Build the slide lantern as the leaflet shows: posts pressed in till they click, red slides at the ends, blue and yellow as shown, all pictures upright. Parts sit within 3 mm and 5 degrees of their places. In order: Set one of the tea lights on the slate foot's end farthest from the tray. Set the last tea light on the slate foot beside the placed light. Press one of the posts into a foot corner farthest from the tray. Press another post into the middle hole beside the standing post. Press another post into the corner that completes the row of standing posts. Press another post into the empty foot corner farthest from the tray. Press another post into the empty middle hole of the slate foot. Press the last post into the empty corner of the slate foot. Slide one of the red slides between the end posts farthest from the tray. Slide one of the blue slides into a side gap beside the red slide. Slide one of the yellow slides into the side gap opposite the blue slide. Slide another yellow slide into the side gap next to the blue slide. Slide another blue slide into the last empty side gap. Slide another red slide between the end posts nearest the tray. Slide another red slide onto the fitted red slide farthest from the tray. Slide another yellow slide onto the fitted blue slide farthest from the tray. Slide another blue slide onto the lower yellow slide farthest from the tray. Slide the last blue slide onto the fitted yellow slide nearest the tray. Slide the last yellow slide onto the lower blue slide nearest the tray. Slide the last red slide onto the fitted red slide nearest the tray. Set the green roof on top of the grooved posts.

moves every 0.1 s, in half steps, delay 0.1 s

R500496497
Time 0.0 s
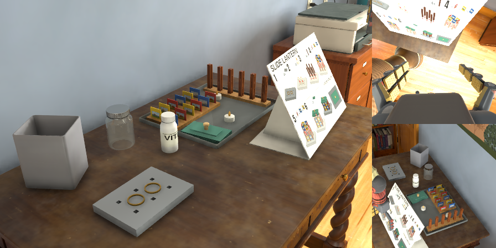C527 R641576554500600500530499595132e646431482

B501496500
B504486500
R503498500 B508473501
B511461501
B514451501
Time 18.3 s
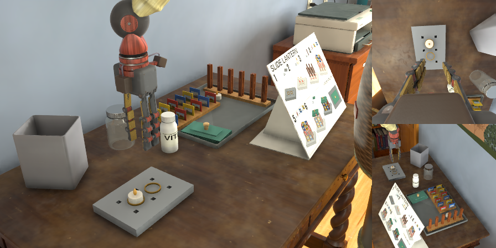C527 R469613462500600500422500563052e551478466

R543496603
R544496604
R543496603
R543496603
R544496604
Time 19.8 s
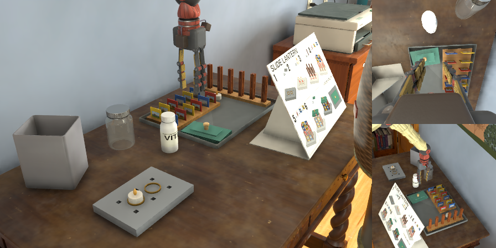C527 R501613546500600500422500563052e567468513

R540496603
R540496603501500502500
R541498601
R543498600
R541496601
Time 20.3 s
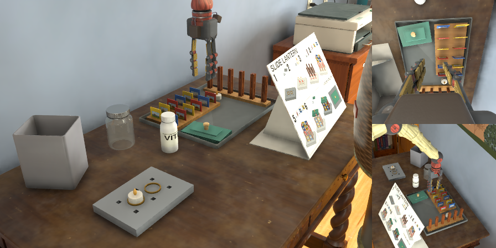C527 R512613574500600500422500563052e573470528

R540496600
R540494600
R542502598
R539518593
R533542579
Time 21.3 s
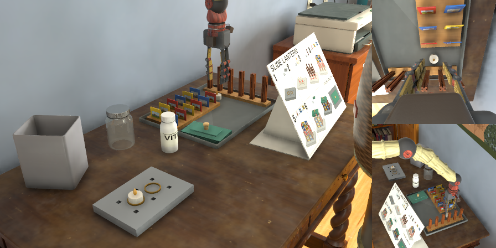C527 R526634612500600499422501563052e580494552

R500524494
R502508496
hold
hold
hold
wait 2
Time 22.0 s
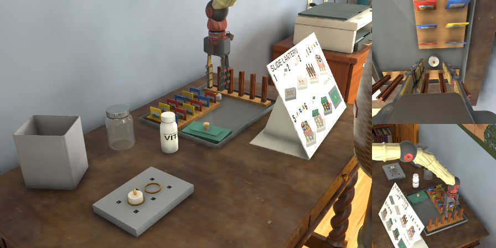C527 R526639611500600500422500563052e579499553

hold
R500496494
R499496493
hold
R502496496
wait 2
R502504499
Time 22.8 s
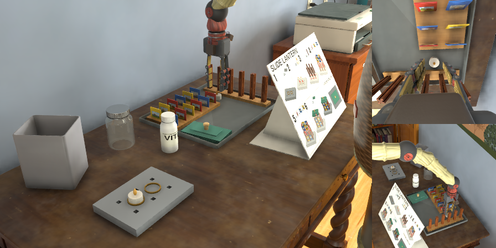C527 R526639611500600500422500563052e579499552

R503518497
R503532497
R503540497
R502534499
R503522497
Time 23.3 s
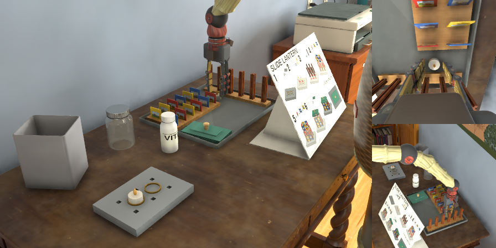C527 R526646611500600500422500563052e578505553

R502506499
hold
hold
R500494497500500500479
hold
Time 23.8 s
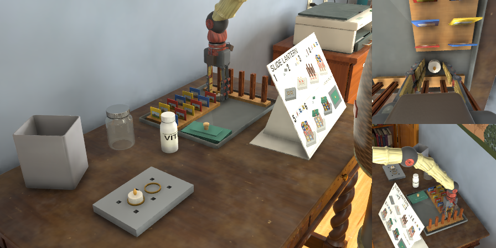C527 R526649611500600500422500563052e578508554

hold
hold
R503496497
hold
hold
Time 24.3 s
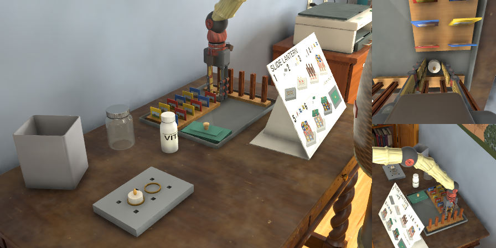C527 R526649611500600500422500563041e578508554

hold
hold
hold
R500480497
R500458497
R502428499
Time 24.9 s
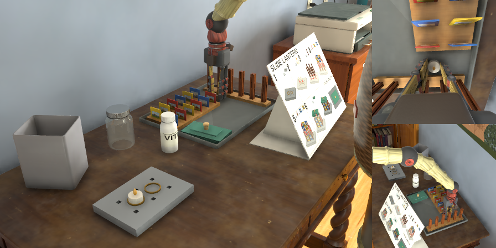C527 R526648611500600500422500563034e578507553

R502408496
R499392490
R495392478
R485404458
R477422433
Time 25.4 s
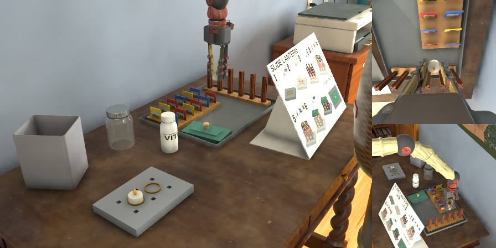C527 R526625609499600501422499563034e581487549

R470448412
R467472402
R466488398
R464494396
R466496395
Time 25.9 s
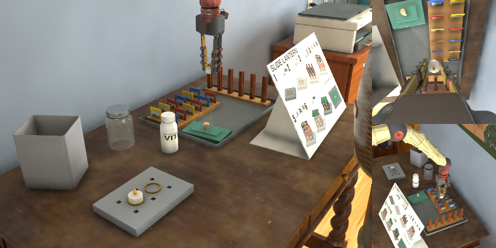C527 R517614587500600501422499563034e577473536

R467496397
R467496397
R466496395
R464496396
R466498395
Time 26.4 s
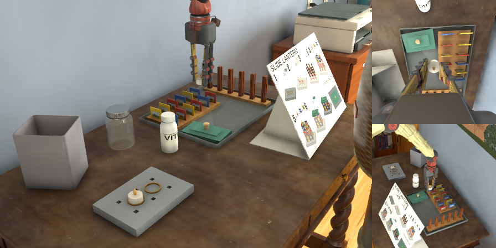C527 R508614559500600501422500563034e571469521

R466496398
R466496398
R466496398
R466498398
R467496399
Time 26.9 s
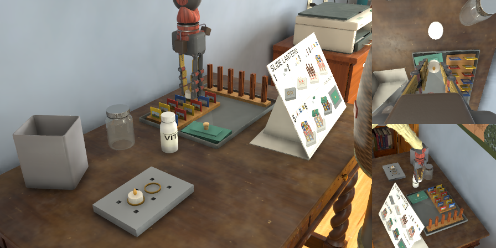C527 R498614532500600501422500563034e565467506

R467496399
R466496401
R466498401
R466498401
R467496399
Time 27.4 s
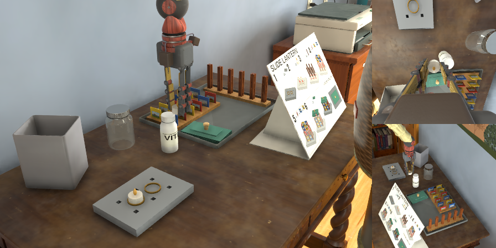C527 R488614504500600501422500563034e560468491

R467496399
R468496401
R466498401
R466502401
R471520407
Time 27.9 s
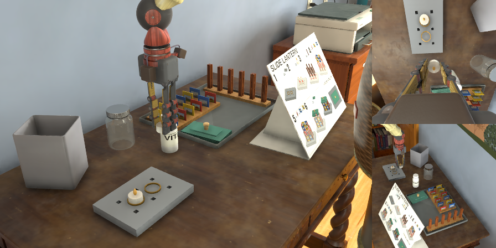C527 R479614477500600500422500563034e556472475

R473540418500500500500
R481568440
R490586464
R497582487
R500564500
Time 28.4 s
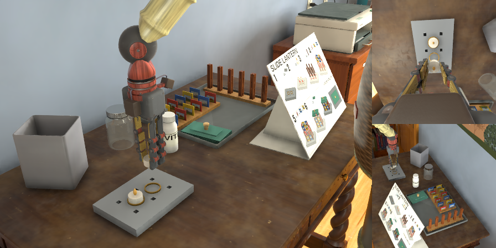C527 R472628457501600501423500563034e549487464

R504540505
R505520503
R504504502
R504500502
hold
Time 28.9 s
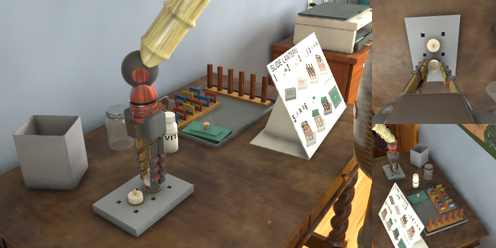C527 R472639457500600501422500563034e547496464

hold
hold
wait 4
R504496505
hold
hold
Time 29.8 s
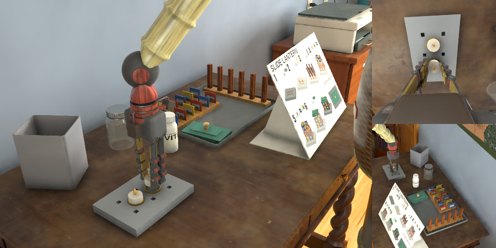C527 R472639457500600500422500563034e547496464

hold
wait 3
R504502502
R504508502
R504514502
R501514502
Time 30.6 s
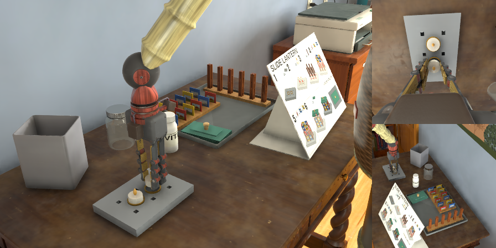C527 R472641457500600500422500563034e547497464

R501512502
R501508502
hold
hold
hold
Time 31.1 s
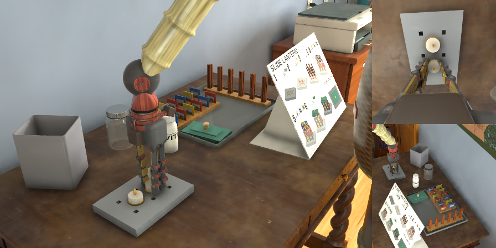C527 R472644457500600501422500563034e546500464

R503498500500500500512
hold
hold
hold
hold
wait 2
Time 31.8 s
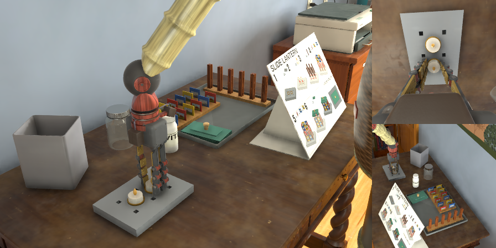C527 R472644457500600501422500563044e546500464

hold
hold
hold
R504480502
R503460503
R501428502
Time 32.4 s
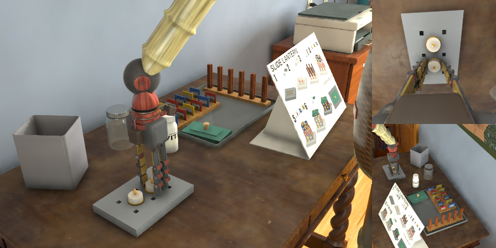C527 R472642457500600501422500563046e546499464

R503406500
R503392500
R505392503499500498488
R514398520499504498500
R528412539499510498500
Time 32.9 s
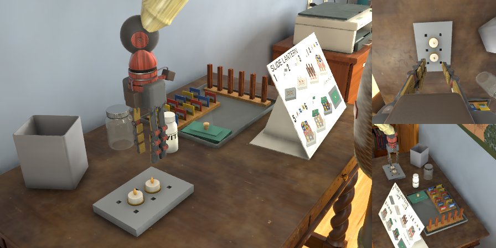C527 R473618458500600500423500563046e551481465

R546442563500520500500
R559470579502528499500
R565488586502530499500
R564494587500530500500
R565496589499530498500
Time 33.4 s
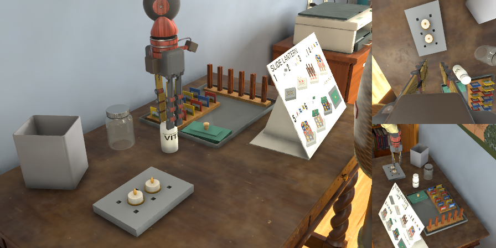C527 R486607476499600500438500578034e560465474

R567496588500530497500
R567496588502528499500
R567498588502528499500
R564496587502530499500
R565496586502530499500
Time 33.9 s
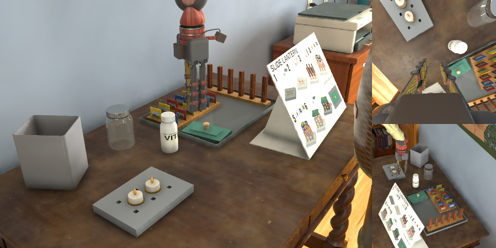C527 R502608500500600499461500592034e568458487

R565496586502528499500
R565496589502528499500
R565498589502530499500
R564496587502530499500
R565496586502528499500
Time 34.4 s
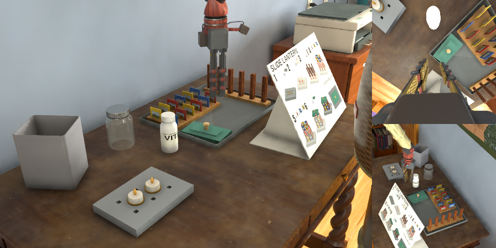C527 R519608524500600500488500599034e576453501

R564496587500528500500
R567498588500530500500
R565498586502530499500
R563496586502528499500
R563496586503528500500
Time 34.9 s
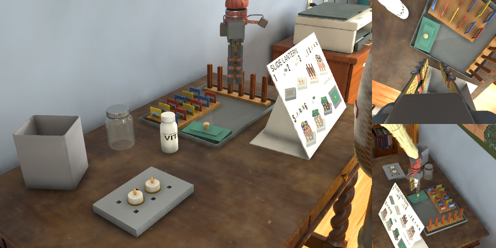C527 R536608547500600499515501599034e585452515

R564496587503530500500
R564496585502530499500
R564496585502528499500
R563496586502528499500
R563496586502530499500
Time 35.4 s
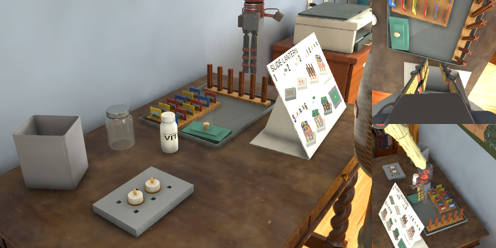C527 R553607571499600499540501591034e595452528

R563500583502530499500
R560512577502528499500
R552524571502526499500
R536540546502516499500
R517548523
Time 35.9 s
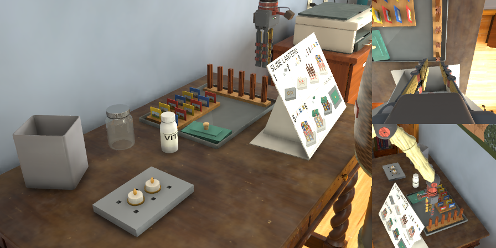C527 R568611592500600499562501578034e603457541

R505538503
R500520497
R502506496503500500500
hold
hold
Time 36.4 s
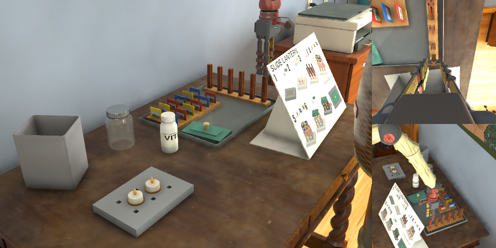C527 R569619594500600500563500578034e602463545

hold
hold
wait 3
R500496494
R499496493
hold
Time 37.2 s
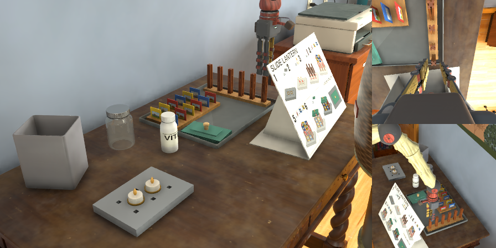C527 R569619594500600500563500578034e602463545

hold
hold
R500508497500500500494
R499520498
R499538498
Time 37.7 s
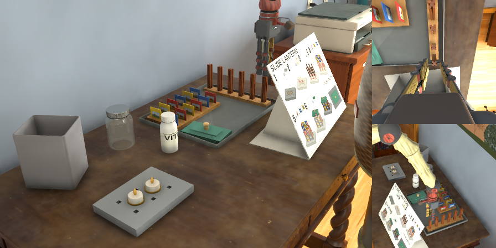C527 R569620594500600500563500578034e602463545

R500546500
R502546496
R502536499
R503522497
R502512496
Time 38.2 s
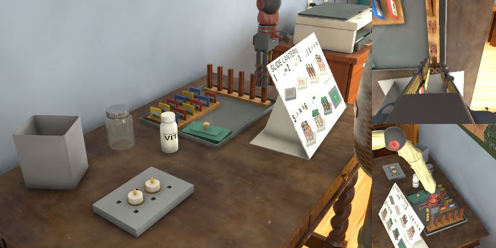C527 R569632594500600500563500578028e599472549

R500502497
hold
R502496499
R502496499500500500472
hold
hold
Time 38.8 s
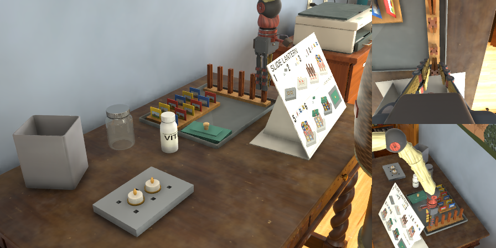C527 R569634593500600500563500578028e599474550

hold
hold
hold
hold
hold
